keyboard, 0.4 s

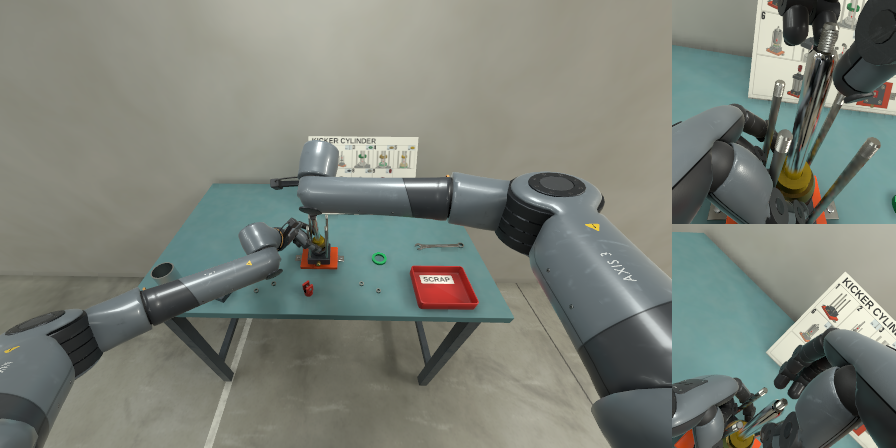R -66 417 523, 0 100 0, -16 0 99, 36, tips 17 21 123, 26 73 124, 6 73 124, -13 40 67. L -61 553 523, 72 70 6, 19 -11 -97, 25, tips 17 -19 124, 26 -76 125, 6 -45 63, -14 -43 56. Base. Head 0 42. Camera 634, 0 67 74, 100 0 0

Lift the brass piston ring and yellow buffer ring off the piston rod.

R> f8 z2 thumb -1 -1 1 index 0 1 0 middle 0 1 0 L> x15
